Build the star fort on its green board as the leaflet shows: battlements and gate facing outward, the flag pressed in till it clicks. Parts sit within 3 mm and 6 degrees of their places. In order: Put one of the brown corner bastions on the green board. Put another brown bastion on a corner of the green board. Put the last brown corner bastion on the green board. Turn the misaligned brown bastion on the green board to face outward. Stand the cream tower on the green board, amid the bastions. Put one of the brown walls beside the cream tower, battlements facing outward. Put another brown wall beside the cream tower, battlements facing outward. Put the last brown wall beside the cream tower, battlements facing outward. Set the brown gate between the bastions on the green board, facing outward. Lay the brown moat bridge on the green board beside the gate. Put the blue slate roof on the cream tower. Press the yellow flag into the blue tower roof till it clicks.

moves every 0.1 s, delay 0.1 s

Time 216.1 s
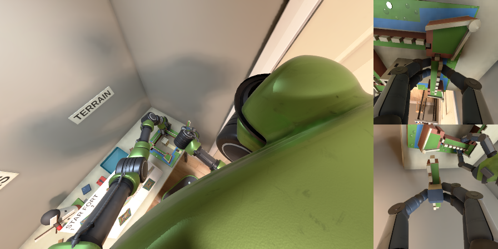C560 R501686346480571567406466508019t500482645i512518646m488517646e563649257 L462720358521596482553504585013t500516644i512486646m488486646e445631273

L500507499
L500506499
L500504499
hold
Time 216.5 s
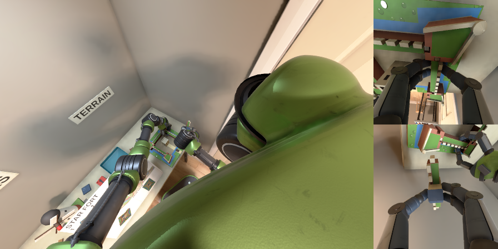C560 R501686346480571567406466508019t500482645i512518646m488517646e563649257 L462722358521596482553504585013t500516644i512486646m488486646e445629276

hold
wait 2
R499499499 Lt500491497i500508497m500509497
Lt500497499i500503499m500503499
Lt500501500i500499500m500499500
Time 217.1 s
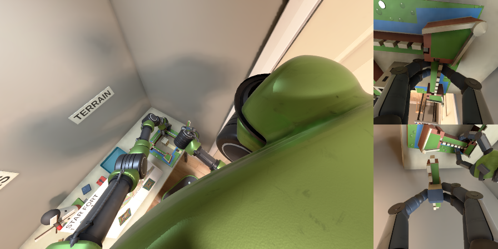C560 R500686346480571567406466508019t500482645i512518646m488517646e563649258 L462722358521596482553504585014t500516644i512485646m488485646e445629276

Lt500502500i500498500m500498500
Lt500503500i500497500m500497500
Lt500503500i500497500m500497500
hold
Li500498500m500497500
